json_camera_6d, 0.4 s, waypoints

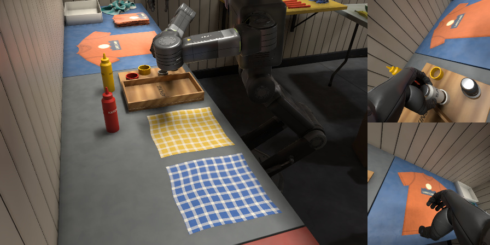R -127 -589 1624, 0 82 57, -99 -9 12, 54, tips 15 12 124, 21 81 126, 4 81 125, -12 82 122, -28 84 109. L -94 -303 1424, 0 82 57, 97 13 -19, 30, tips 15 -25 124, 22 -69 125, 3 -70 125, -12 -63 122, -28 -65 109. Base. Camera 688, 0 -82 -57
{"right": {"position": [-0.127, -0.589, 1.624], "rotation": [-0.147, 0.562, -0.814, -0.989, -0.087, 0.119], "gripper": 0.054, "thumb": [0.015, 0.012, 0.124], "index": [0.021, 0.081, 0.126], "middle": [0.004, 0.081, 0.125], "ring": [-0.012, 0.082, 0.122], "little": [-0.028, 0.084, 0.109]}, "left": {"position": [-0.094, -0.303, 1.424], "rotation": [0.231, -0.554, 0.800, 0.973, 0.134, -0.188], "gripper": 0.030, "thumb": [0.015, -0.025, 0.124], "index": [0.022, -0.069, 0.125], "middle": [0.003, -0.070, 0.125], "ring": [-0.012, -0.063, 0.122], "little": [-0.028, -0.065, 0.109]}, "base": [0.000, 0.000, 0.000]}

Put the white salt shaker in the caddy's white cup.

{"right": {"position": [-0.127, -0.589, 1.624], "rotation": [-0.147, 0.562, -0.814, -0.989, -0.086, 0.119], "gripper": 0.054, "thumb": [0.015, 0.012, 0.124], "index": [0.021, 0.081, 0.126], "middle": [0.004, 0.082, 0.125], "ring": [-0.012, 0.082, 0.122], "little": [-0.027, 0.084, 0.109]}, "left": {"position": [-0.097, -0.293, 1.431], "rotation": [0.232, -0.554, 0.799, 0.973, 0.134, -0.190], "gripper": 0.015, "thumb": [0.017, -0.050, 0.116], "index": [0.021, -0.055, 0.121], "middle": [0.004, -0.060, 0.122], "ring": [-0.012, -0.063, 0.122], "little": [-0.028, -0.065, 0.109]}, "base": [0.000, 0.000, 0.000]}
